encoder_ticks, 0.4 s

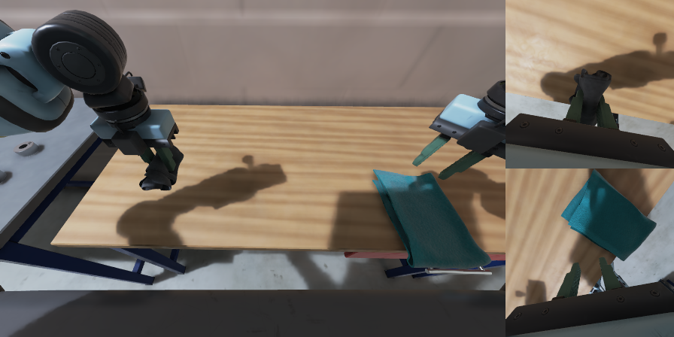R joints 123 72 -72 119 101 -107 -84, 419 -360 994, 0 1 -100, -74 -67 -1, 35. L joints 129 47 -84 118 101 -98 71, 440 195 974, 1 -1 -100, -1 -100 1, 23. Torso joints 360. Base. Head 0 52. Camera 206 0 1255, 62 0 -78, 0 -100 0
3442,2868,1232,3397,3193,831,1092,35,3519,2584,1093,3393,3196,936,2860,23,360,0,0,2048,2047,2635

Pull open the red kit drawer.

3442,2869,1232,3398,3194,832,1092,35,3519,2583,1094,3393,3196,936,2862,13,360,-12,-13,2048,2047,2635
